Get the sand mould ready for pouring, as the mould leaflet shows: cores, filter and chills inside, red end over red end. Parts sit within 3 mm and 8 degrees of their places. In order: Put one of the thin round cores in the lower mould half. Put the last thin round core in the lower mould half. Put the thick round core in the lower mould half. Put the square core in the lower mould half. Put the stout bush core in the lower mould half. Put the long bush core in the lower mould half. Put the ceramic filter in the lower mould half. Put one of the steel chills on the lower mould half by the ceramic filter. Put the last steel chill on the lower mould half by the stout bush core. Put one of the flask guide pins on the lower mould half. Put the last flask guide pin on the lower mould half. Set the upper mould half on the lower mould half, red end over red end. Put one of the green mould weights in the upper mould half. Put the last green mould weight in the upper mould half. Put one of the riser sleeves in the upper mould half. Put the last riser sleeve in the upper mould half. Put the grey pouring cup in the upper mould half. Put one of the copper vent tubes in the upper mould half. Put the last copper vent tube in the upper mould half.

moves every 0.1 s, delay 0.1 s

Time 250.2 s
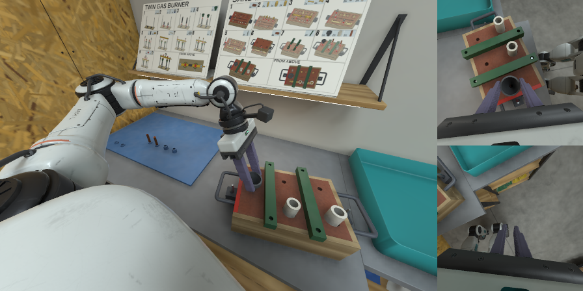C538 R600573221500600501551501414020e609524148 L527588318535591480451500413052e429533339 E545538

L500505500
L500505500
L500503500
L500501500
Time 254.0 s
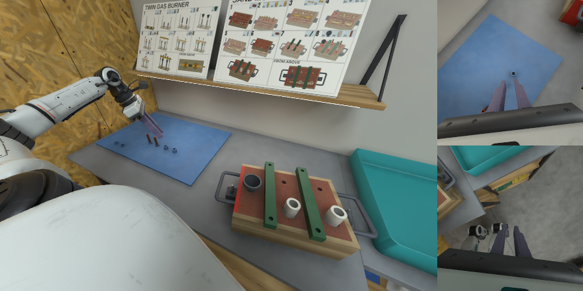C538 R600573221500600501551501414020e609524148 L434593388538591514535500406023e388544307 E545538

L459506531500489500500
L460506530501489501500
L466505526501491501500
L476504519501493501500
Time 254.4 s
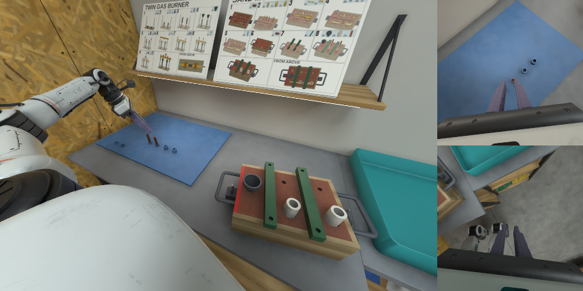C538 R600573221500600501551501414020e609524148 L415595401536591519549499413023e392542312 E545538

L487503512501496501500
L495501505
hold
hold
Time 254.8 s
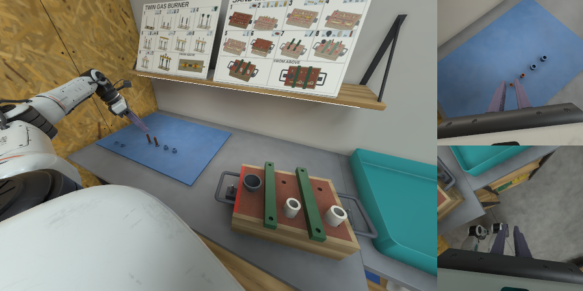C538 R600573221500600501551501414020e609524148 L410596405535591522553500415023e395541316 E545538

hold
hold
L501506500
L502513500
L501520500
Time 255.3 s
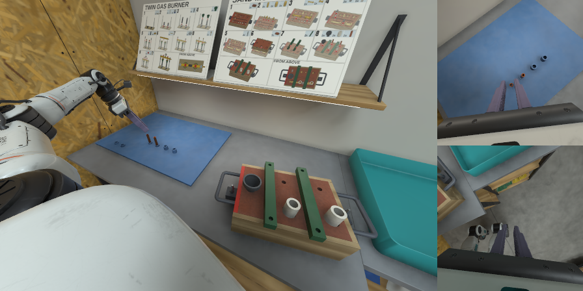C538 R600573221500600501551501414020e609524148 L411597405535591522553500415023e395541316 E545538

L501522500
L500519500
L500513500
L500507500
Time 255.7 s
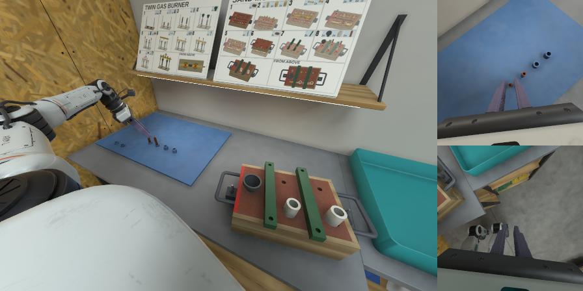C538 R600573221500600501551501414020e609524148 L411606405534591522553500415023e394542316 E545538

hold
L500500500
L500499500500500500476
hold
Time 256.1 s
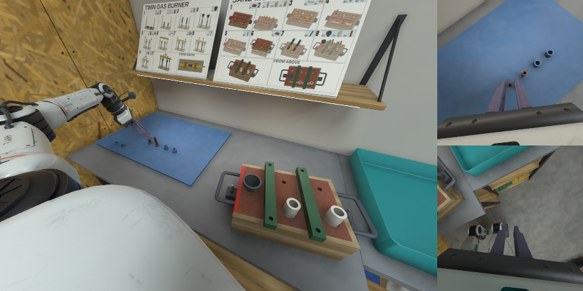C538 R600573221500600501551501414020e609524148 L411608405535591522553500415023e395542316 E545538

L500500500
hold
hold
hold
hold
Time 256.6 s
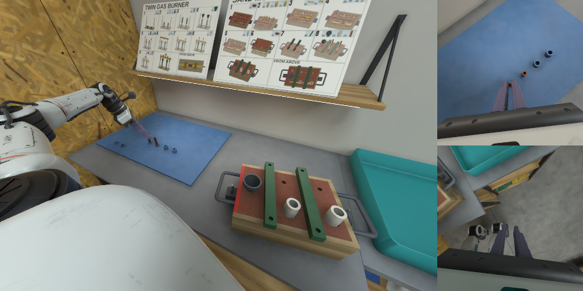C538 R600573221500600501551501414020e609524148 L411608405535591522553500415010e395542316 E545538

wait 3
L500491500
L500481500
L504468498e500501499
L510458495500501500500e499503498
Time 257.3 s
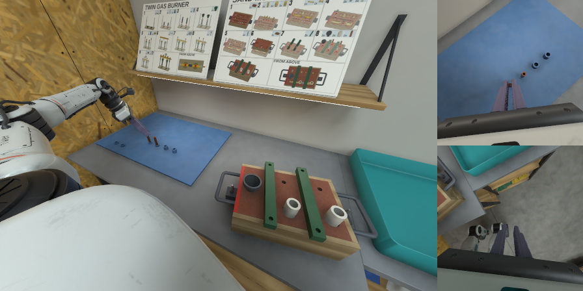C538 R600573221500600501551501414020e609524148 L411602405534591522553500415010e394541316 E545538

L520456489500502500500
L529461483500503500500
L537470479499505500500
L543478477499505499500
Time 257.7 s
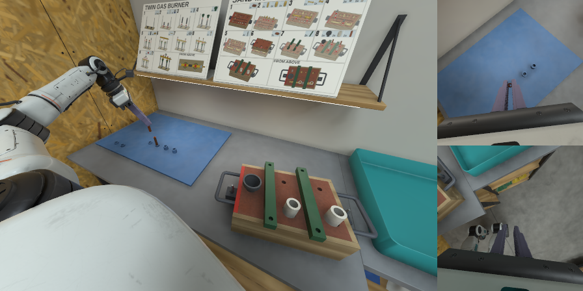C538 R600573221500600501551501414020e609524148 L421584400535591522550501414010e392542313 E545538

L547486475499505499500
L548492473499506499500
L549496472499506499500e500503499
L549498473499506499500
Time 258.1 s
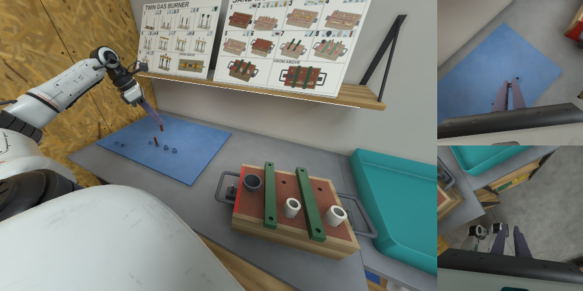C538 R600573221500600501551501414020e609524148 L441578389536592518543501410010e391542311 E545538

L549498473500506499500
L549499472499506499500
L549498472499506499500
L549498473499506499500
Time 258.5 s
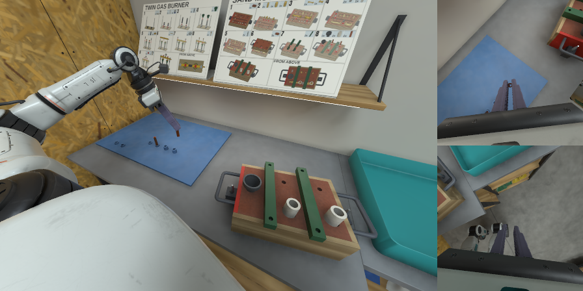C538 R600573221500600501551501414020e609524148 L462578377537592515536501407010e391543312 E545538

L548498473500505499500
L548498473500505499500
L548498473499506500500
L548498474499506500500
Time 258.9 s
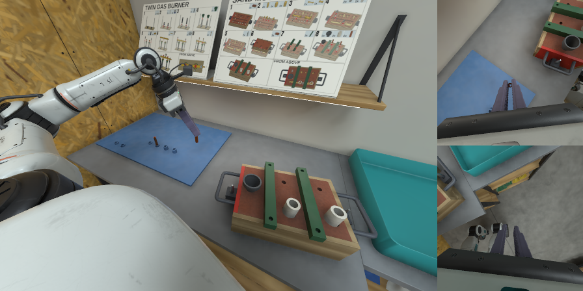C538 R600573221500600501551501414020e609524148 L483577365539591512528501404010e396540317 E545538

L548498474500506499500
L548498473500505499500
L548497473500505499500e530490521
L548498473500505499500
